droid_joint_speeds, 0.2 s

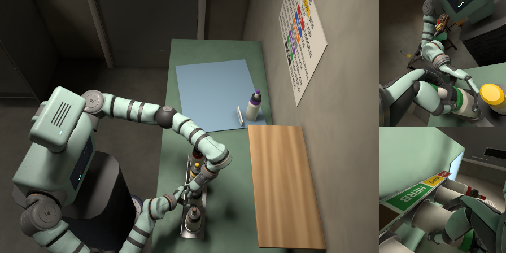R joints 57 38 -51 112 43 -53 -20, 554 9 96, 85 8 -53, -10 99 -1, 50, tips 14 9 104, 17 71 105, 3 71 106. L joints 94 25 -53 49 152 -119 -38, 556 10 175, -1 0 -100, 58 82 0, 36, tips 16 -15 104, 19 -64 105, 5 -63 105. Torso joints 205. Base. Camera 621 -439 1306, -11 54 -83, 98 20 0

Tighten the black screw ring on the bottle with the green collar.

[0.00, -0.01, 0.00, 0.00, 0.00, -0.01, 0.00, 0.56, 0.000, 0.000, 0.000, 0.000, 0.000, 0.000, 0.000, 0.000, 0.000, -0.01, 0.01, 0.00, 0.01, 0.00, 0.00, 0.00, 0.74, -0.008, 0.000, 0.000, 0.000, 0.000, 0.000, 0.000, 0.000, 0.000, 0.000, 0.000, 0.000, 0.00]
